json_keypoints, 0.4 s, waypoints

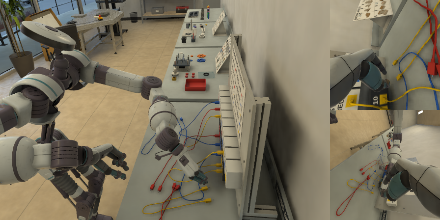R 535 -476 1142, 64 4 -76, 1 100 6, 8, tips 21 38 153, 23 79 155, 8 54 93. L 832 -276 928, 59 25 -77, -44 90 -5, 9, tips 22 -37 153, 23 -79 155, 9 -54 93. Base. Camera 837 -1181 1830, -15 85 -50, 99 14 -6
{"right": {"points": [458.2, -480.0, 1234.0, 535.3, -489.6, 1141.6, 535.6, -461.5, 1143.1], "thumb": [21.0, 37.8, 153.5], "index": [23.2, 78.7, 155.1], "middle": [8.4, 54.0, 93.1]}, "left": {"points": [760.9, -305.8, 1020.4, 825.6, -263.4, 927.5, 838.2, -289.3, 928.9], "thumb": [21.6, -37.1, 153.1], "index": [23.4, -78.7, 155.0], "middle": [8.8, -54.0, 93.3]}, "base": [0.0, 0.0, 0.000]}

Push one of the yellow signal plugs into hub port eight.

{"right": {"points": [458.6, -479.6, 1234.4, 535.6, -489.6, 1141.7, 535.8, -461.0, 1143.3], "thumb": [21.1, 37.6, 153.5], "index": [23.4, 78.6, 155.0], "middle": [8.3, 54.2, 92.7]}, "left": {"points": [761.9, -303.9, 1014.1, 827.6, -262.5, 921.4, 839.8, -288.3, 923.0], "thumb": [21.4, -36.9, 153.1], "index": [24.2, -78.7, 154.9], "middle": [8.8, -53.9, 93.3]}, "base": [0.0, 0.2, 0.000]}
